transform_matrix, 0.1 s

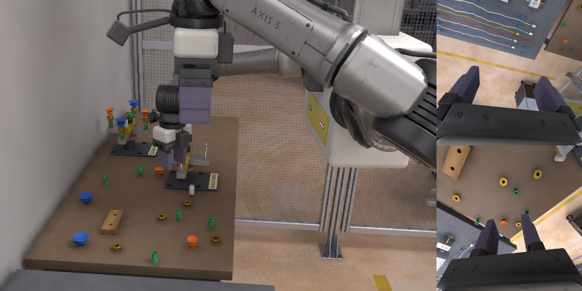R 440 -87 1044, 0 0 -100, -69 -73 0, 41. L 380 440 1387, 0 0 -100, 0 -100 0, 94. Base. Camera 379 1059 1592, -5 -92 -40, -100 4 4
right matrix: 0.727 -0.687 0.000 0.440 -0.687 -0.727 0.001 -0.087 -0.001 -0.001 -1.000 1.044; gripper: 0.041
left matrix: 1.000 0.000 0.000 0.380 0.000 -1.000 0.000 0.440 0.000 0.000 -1.000 1.387; gripper: 0.094
base: 0.000 0.000 0.000

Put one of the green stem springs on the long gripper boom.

right matrix: 0.795 -0.607 0.000 0.436 -0.607 -0.795 0.001 -0.089 -0.001 -0.001 -1.000 1.034; gripper: 0.028
